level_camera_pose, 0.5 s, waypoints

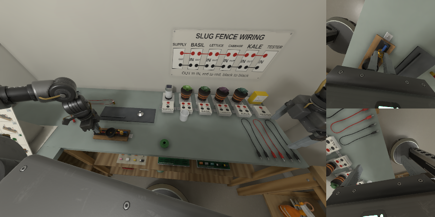R 436 345 202, 0 100 0, -18 0 -98, 110. L -382 555 330, 0 100 0, -25 0 97, 16. Base. Camera 616, 0 75 66, 100 0 0
R609586300500600500482500402110 L405639332500600500475500597016 B500500500

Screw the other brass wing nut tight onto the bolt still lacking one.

L405639332500600500583500556000
